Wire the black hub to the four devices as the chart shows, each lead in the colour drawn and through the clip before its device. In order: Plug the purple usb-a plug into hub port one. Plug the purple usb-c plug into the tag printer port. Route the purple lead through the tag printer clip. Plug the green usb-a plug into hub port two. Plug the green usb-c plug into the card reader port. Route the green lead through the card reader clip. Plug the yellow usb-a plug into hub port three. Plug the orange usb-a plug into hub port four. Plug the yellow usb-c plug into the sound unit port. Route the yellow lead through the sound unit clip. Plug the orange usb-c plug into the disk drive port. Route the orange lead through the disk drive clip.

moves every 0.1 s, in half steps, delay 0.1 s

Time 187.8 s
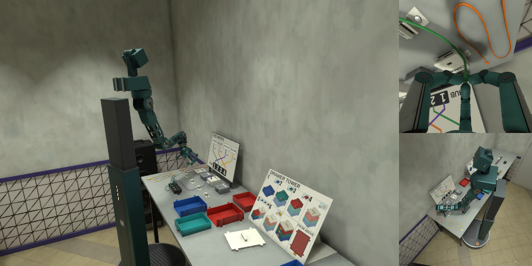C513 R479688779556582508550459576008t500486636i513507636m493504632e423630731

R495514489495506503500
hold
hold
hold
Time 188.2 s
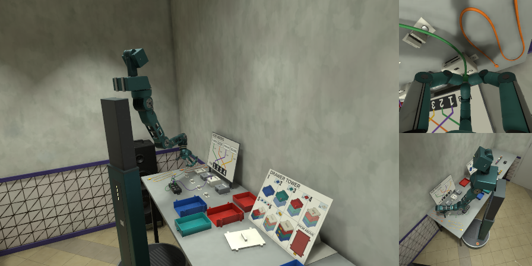C513 R479691777555583501556462573008t500486636i513507636m493504632e424629732

hold
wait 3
R502512503493500512500
R503524505485502521500
R505532504484502520500
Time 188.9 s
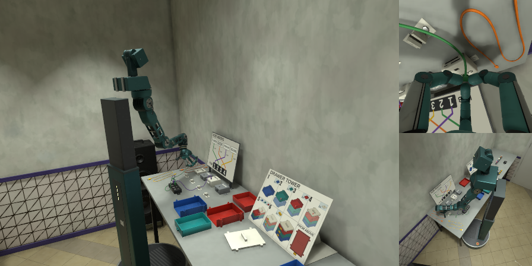C513 R479692777552585500557465574008t500486636i513507636m493504632e425628734

R501538502490500514500
R500532500494500506500
R499520498497500499500
hold
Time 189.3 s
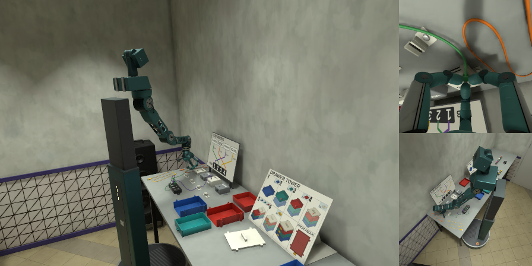C513 R479700777543590491561478576008t500486636i513507636m493504632e432621743

R500502500
hold
hold
R500500500
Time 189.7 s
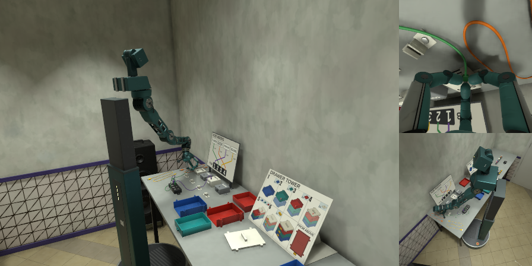C513 R479701777544589491561478576008t500486636i513507636m493504632e432620744

hold
R499502498t500503497i494498496m498501501
R500506500t500503498i495499497m497502502
R500508500498500494500t500502499i496499498
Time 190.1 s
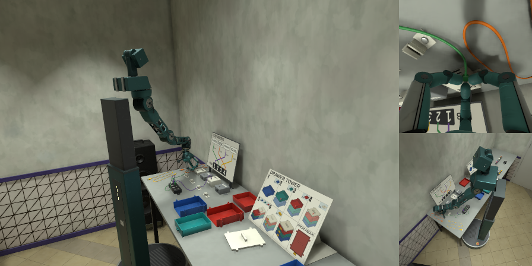C513 R479701777544589491561478576009t500486636i513507636m493504633e432620744

R498510501497500485500i497499498m497502502
R497510499498500482500t500502499i497500499
R497504502497500485500i498500499
R498504501t500500501i499501500
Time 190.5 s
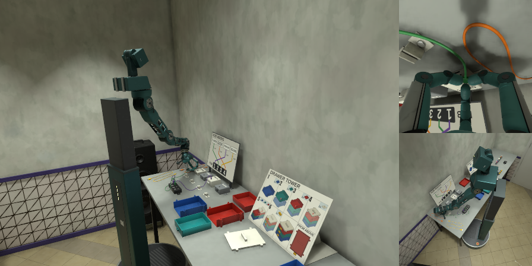C513 R479702777550586490559474577010t500486636i512507635m490506634e430620744

R500508500i499501500
R500510500500500500500i499501500
Ri499501500
Ri499501500
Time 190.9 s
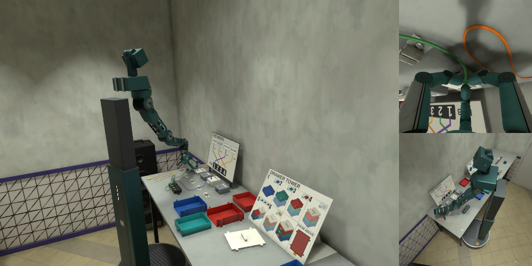C513 R479703777554583489558472577011t500486635i512507635m489506635e430620745

Ri499500500
Ri499500500
Ri499500500
Ri499500500
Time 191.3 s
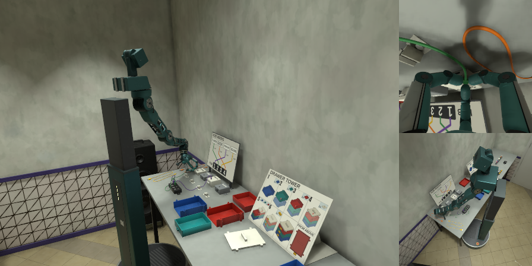C513 R478703777555583489558472577011t500486635i513507636m489507635e430620745

R501504502t500501500i496499499m503499498
R501500502t500502499i495499498
R501498502i496499498m503498498
R503496501t500503499i496499498
R502490499501500504500i495498497
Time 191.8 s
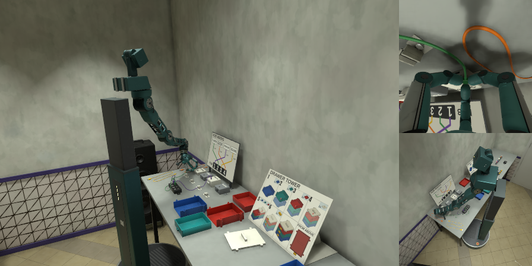C513 R478703777554583489558472577009t500486636i512507636m491505633e429620745

R500484500503500512500t500504498i494498497m502499499
R499486496503492519500t500505497i493497496m503498498
R497494485499476520500
R496502479498464518500t500506497i492497496m504497498
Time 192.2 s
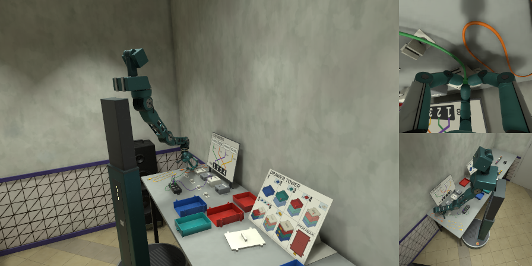C513 R478700777548588492558476578008t500486636i512507635m491505633e430622742

R495502477499460517500i491496495m505497497
R495502477499460517500t500507496i491496494m506497496
R494502480498462518500i490496494m506496495
R496502479496462517500
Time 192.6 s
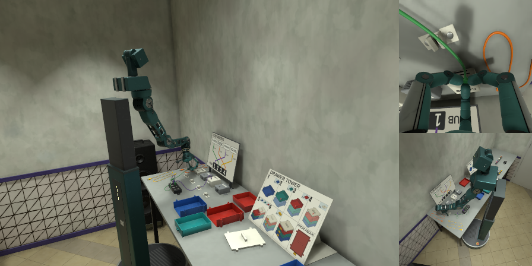C513 R477701773536593503537483591007t500487636i511507636m492505634e428627734

R496502479498462516500
R496508483498470516500
R501514494498484511500
R504518502497496507500
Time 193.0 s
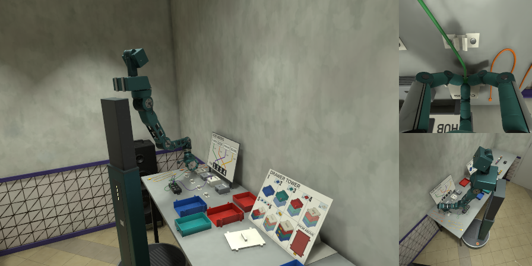C513 R476701769522597509514488598007t500487636i511506635m492505634e427629729

R505512504
R505506504
hold
hold
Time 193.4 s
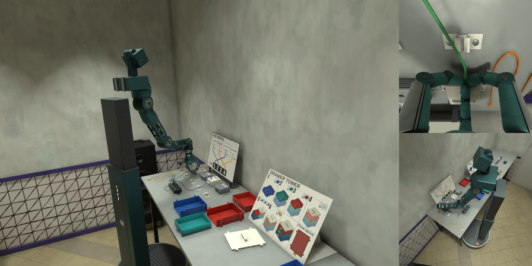C513 R477704769519598508512490599007t500487636i511506635m492505634e429628731

R504500499i491496495
R508500502
R507498503
R507496503
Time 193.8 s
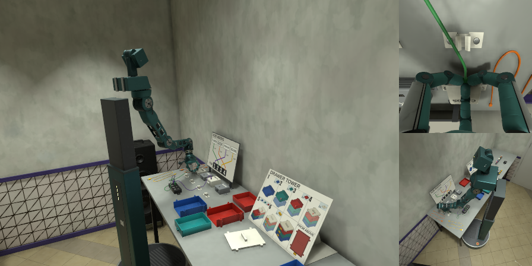C513 R477704769519598508512490599007t500487636i511506636m492504634e430627732

R507496503
R507496503
R508494505502500496500
R510492505505500492500
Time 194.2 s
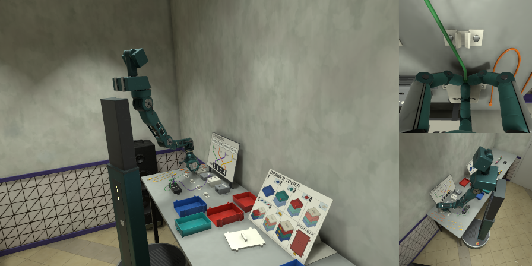C513 R478704769519598508512490599006t500487636i511507636m493504634e430627732

R513492506506500487500t500506497i492496495m504497495
R516490506506500484500t500505497i492496495
R517494508507500481500i492496495m499500500
R517496508509500480500t500505497i492496495m499501501
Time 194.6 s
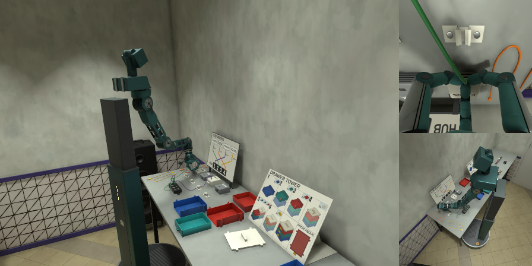C513 R479702770526596511511486598005t500487636i512507637m496502630e428629730

R514498507506500484500
R513498506506500487500t500506496i490495493m501499499
R508500505510500482500m503499498
R505500504511500473500i491495494
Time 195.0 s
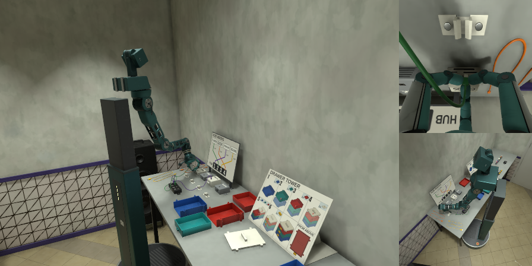C513 R481701771537592515509480598006t500487636i512507637m494503632e424631727

R504498502509500477500i491496494
R503498501506500487500t500506497i491496495m504498498
R500494500502500496500i491496494m504498497
R497492499499500506500i491496495
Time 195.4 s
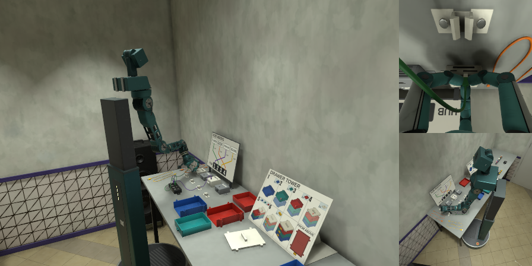C513 R482701771549585520506473596005t500487636i512507636m494503632e420633722

R499488498497500509500i491496494
R501486497496500512500i491496495
R504488499494500513500i491497495m502499498
R510490501493500512500t500505497i492497495
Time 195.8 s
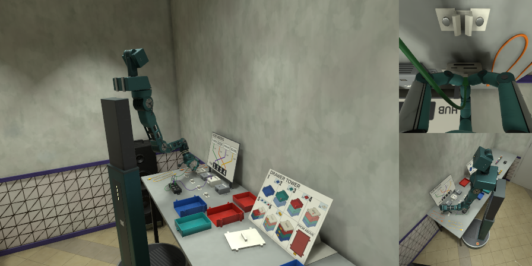C513 R481699771544588519507475597005t500487636i511507636m495503631e421633723

R508494502495500508500i492497495
Ri492497496m502499499
Rt500505498i492498496
Ri492498496
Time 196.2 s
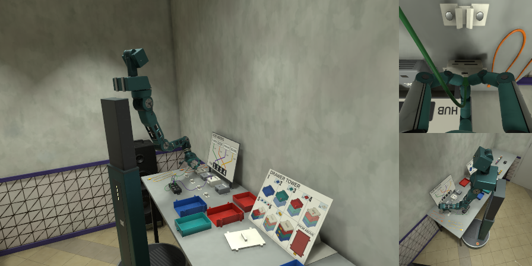C513 R483697771539591516509479597005t500487636i511507636m495503631e424631725

Ri492498495
Rt500504497i493498495
Rt500504498i493499496m501500499
Rt500503498i494499497
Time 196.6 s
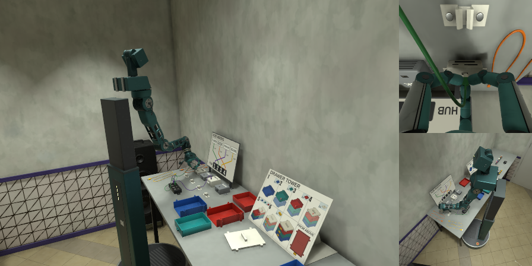C513 R482697771539591516509479597005t500487636i512507636m495503632e424631725

Ri494499497
R500500500i493499496
R501502502501500502500t500505497i492498495m503499497
R507506503500500512500t500507496i489496493m506497495
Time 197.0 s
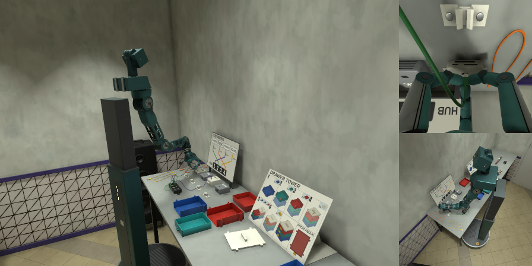C513 R482698771539591516509479597006t500487636i512507636m494503632e424631725

R515510505499500524500t500508495i488496492m506497495
R519512507501500531500t500509495i487496492m507496495
R519512507501500528500i487496492m505497496
R512510504502500518500t500506497i491498495m502499498
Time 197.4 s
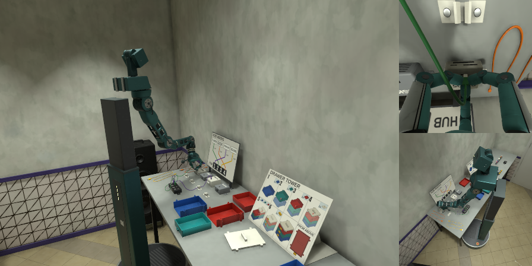C513 R484700772525595516512480597004t500487636i511507636m496502631e431628730

R507506503500500507500t500505498i491498496m502499499
R503506501i492498496
R504506499i491498495m503499498
R506506501t500506497i490498495m504498497
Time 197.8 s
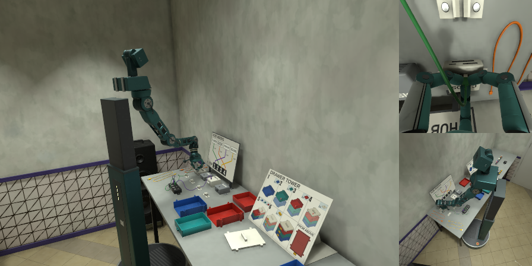C513 R486701773517597517513481597005t500487636i511507636m495503631e436625733

R507506503t500507497i489497494
R508506502i489498494m504498496
Rt500506497i489498494
R504504499i490498495
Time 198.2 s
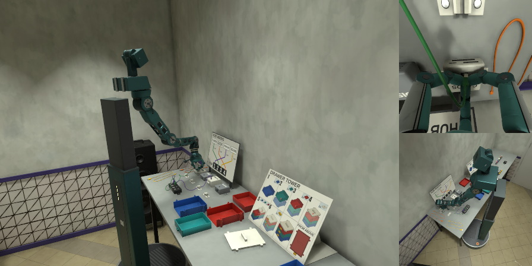C513 R487701773517597517513481597004t500487636i511507636m495503631e437624734

R506504498i490498495m505498496
R508504497i489498495
R507504496i489498495m505497496
Ri489498495
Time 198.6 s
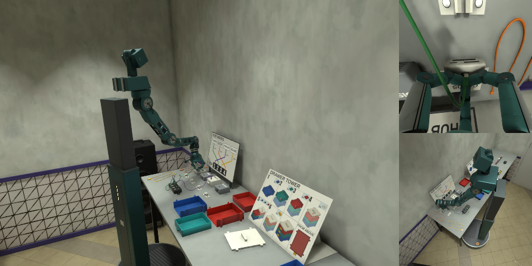C513 R487702772517597517513481597005t500487636i512507636m495503631e437624734

R505504497t500507496i489498494m506497495
Ri489498495
Ri489498495
Ri489498495
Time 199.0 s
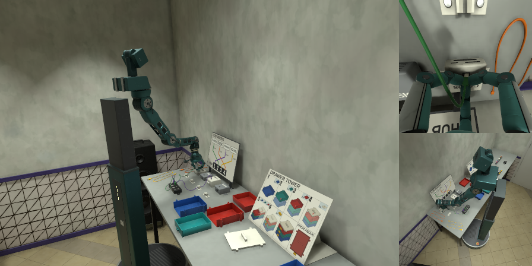C513 R488702772517597517513481597004t500488636i512507636m495503631e437624733

Ri489498495
R504502499501500497500i489498495
R504502499498500489500t500506497i489498496
R502504499497502481500i489498496
R500504500497502478500i489498496
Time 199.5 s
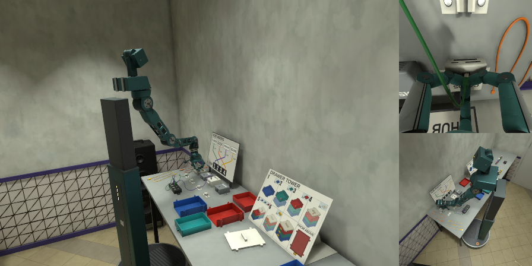C513 R488702772521596516512481597004t500487636i512507636m495503631e436625733

R500504500497502478500i489499496
R498506501500500481500i489499496
R498508501501500483500i490499496
R500510500501500487500i490499496
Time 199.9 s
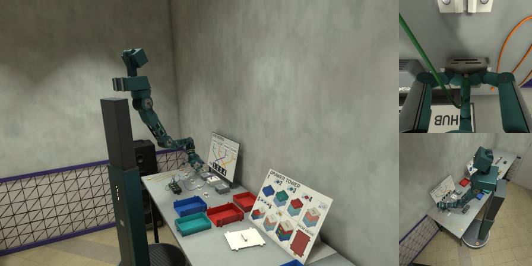C513 R487701772535593515511480597004t500487636i511507636m496503631e430628731

R501512502502500492500i489499496m506497495
Rt500507496i489498496m506497494
Ri488498496m507497494
Rt500508496i488498496m507496494
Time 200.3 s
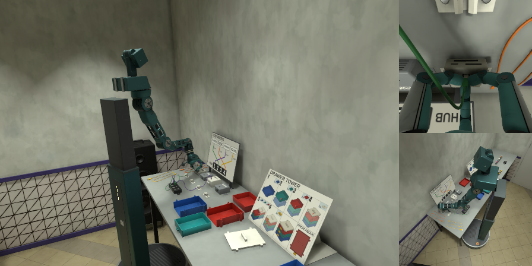C513 R487701772539591516510478597004t500488636i511506635m496502630e428629729

Rt500508495i487498495
Rt500509495i487498495m508496493
R500506500i487498495
R500502500500500500500i487498495
R502502499i487498495
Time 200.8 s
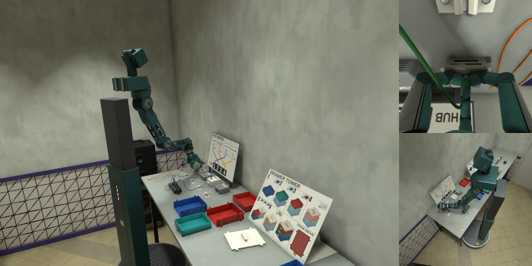C513 R487701772539591516510478597003t500488636i511506635m496502630e428629729

R503504498i487498495
Rt500508495i488498495m507496494
Ri488498496m507497494
R503506498t500507496i488499496
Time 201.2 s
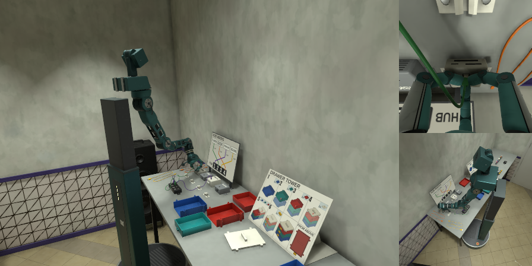C513 R487701772538591516510478597003t500488636i511507635m496502630e428629729

R503508498i489499496m506497494
Ri489499496
Ri489499496
Ri489499496
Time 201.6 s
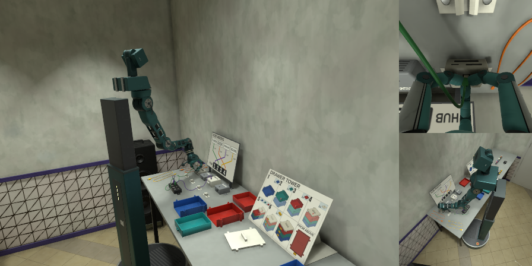C513 R487701772538591516510478597003t500488636i511507635m496502630e428629729

Ri489499496
R502506499i489499496m506497495
Ri489499496m506497495
R501506502i489499497m506497495
R501508502498500501500i489499496
R502508503499500503500i490499496
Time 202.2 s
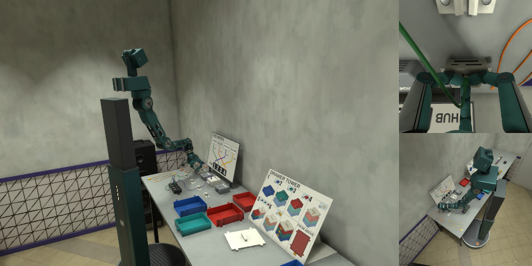C513 R487702772538591516510479597003t500488636i511507636m496502630e428629729

R502510503499500506500i490499496m506497495
R502510503497500507500i490499496
R501512502495500508500i489499496m506497494
R501514502497500509500i489499496m507497494
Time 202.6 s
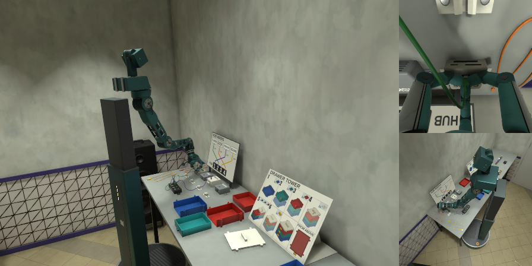C513 R487702772535593515511481597003t500488636i511506635m496502630e430628731

R501516502497500507500t500508496i488499496m507497494
R500518500498500504500i487498495m507497494
R498518501498500504500t500510494i486492491m505497498
hold
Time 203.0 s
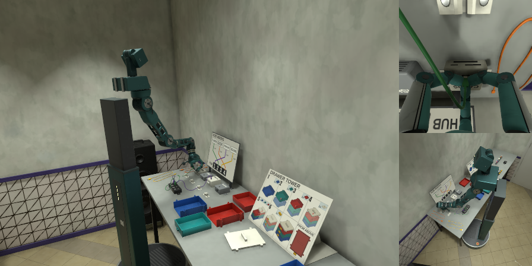C513 R487702772530594513512483598003t500488635i511506635m496502630e432626733

Rt500511494i486492490m505497497
hold
hold
R500512500
R500508500
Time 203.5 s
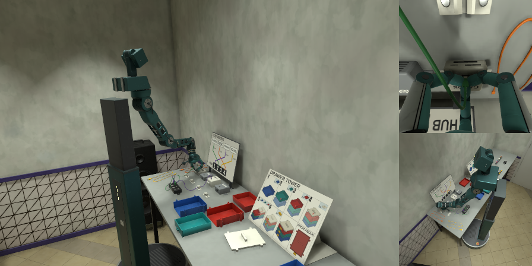C513 R487702772529595513512483598003t500488635i511506635m496502630e433626734

R500504500
R500502500
hold
Rt500510494i487493492m504497497
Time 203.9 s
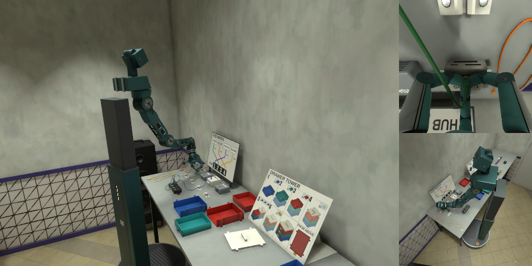C513 R487702772529595512512484598003t500488636i511506635m496502631e432626733

hold
Rt500509494i488493492
Rt500507496i491495495m503499499
R500502500t500502498i497498498m501499499
R498500501500500500500t500499500i499500500m499500500
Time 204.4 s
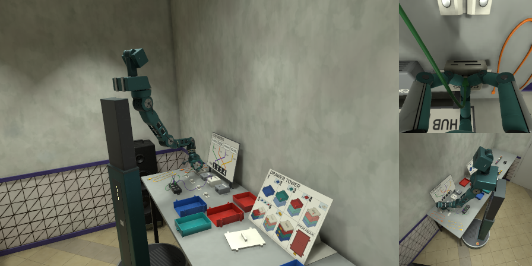C513 R487702772529595512512483598003t500488636i511506635m496502631e432626733

R494498499494500513500t500499500i501500500
R489494498488500525500t500498500i501501500m498501500
R491494497489500524500i502501499m497501500
R494496499494500516500t500497499i503502499m496502500
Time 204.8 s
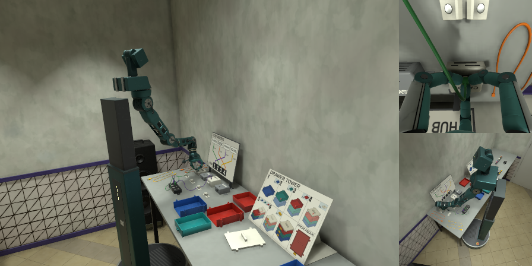C513 R486702772521598508513489598007t500485636i513507636m495503631e436623736

R499498498497500509500t500497499i503502499
Ri501501500
Rt500499500m495503502
Rt500500501i500500501m494503504
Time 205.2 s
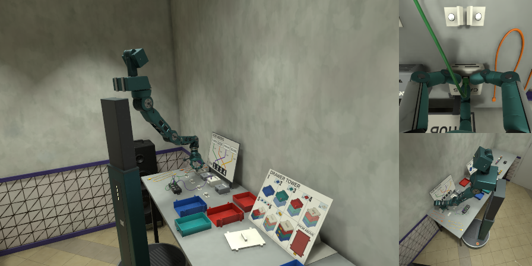C513 R485701771512599505514493599014t500482635i516509635m492505631e440620739

Rm494503504
Rm496502503
Rt500503500i498499500m500500502
R498500501t500505500i496498500m503498501
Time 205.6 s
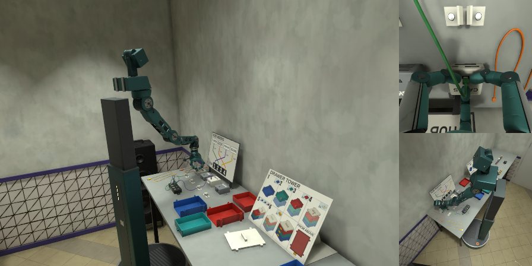C513 R485701771512599505514493599019t500482636i516509636m486508635e440620739

R498500501501500497500t500505500
Rt500505500i496498500m504498500
Rt500500499i499500500m501500500
Rt500505496i491495494m508496494
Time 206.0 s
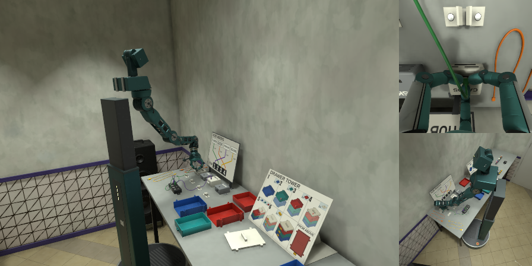C513 R485701771514599505514493599011t500486637i513507636m489506636e439620739

Rt500511490i484491485m515491486
Rt500513491i483490485m515491486
R503502501t500509494i488493490m507496494
R503506501t500510492i486492488m509495492
